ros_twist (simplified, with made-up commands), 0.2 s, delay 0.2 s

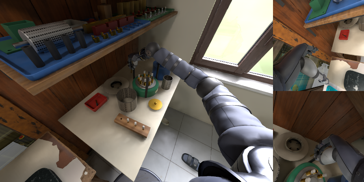R 714 -127 218, 22 11 -97, 85 47 25, 3, tips 15 37 124, 24 56 126, 6 53 125, -10 41 57, -21 41 52. L 300 399 432, 0 0 -100, -100 0 0, 96, tips 15 12 123, 21 -106 124, 4 -106 125, -13 -107 122, -28 -104 102. Base. Head -13 46. Camera 129 -19 592, 68 -16 -72, -23 -97 0

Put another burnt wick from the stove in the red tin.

right_twist: {linear: {x: -0.070, y: 0.230, z: -0.027}, angular: {x: 0.17, y: -0.39, z: -0.30}}
right_gripper: {position: 0.000}
right_thumb: {thumb_x: 0.000, thumb_y: 0.000, thumb_z: 0.000}
right_index: {index_x: 0.000, index_y: 0.000, index_z: 0.000}
right_middle: {middle_x: 0.000, middle_y: 0.000, middle_z: 0.000}
right_ring: {ring_x: 0.000, ring_y: 0.000, ring_z: 0.000}
right_little: {little_x: 0.000, little_y: 0.000, little_z: 0.000}
left_twist: {linear: {x: 0.000, y: 0.000, z: 0.000}, angular: {x: 0.00, y: 0.00, z: 0.00}}
left_gripper: {position: 0.096}
left_thumb: {thumb_x: 0.000, thumb_y: 0.000, thumb_z: 0.000}
left_index: {index_x: 0.000, index_y: 0.000, index_z: 0.000}
left_middle: {middle_x: 0.000, middle_y: 0.000, middle_z: 0.000}
left_ring: {ring_x: 0.000, ring_y: 0.000, ring_z: 0.000}
left_little: {little_x: 0.000, little_y: 0.000, little_z: 0.000}
cmd_vel: {linear: {x: 0.000, y: 0.000}, angular: {z: 0.00}}
head: {pan: 0.00, tilt: 0.00}
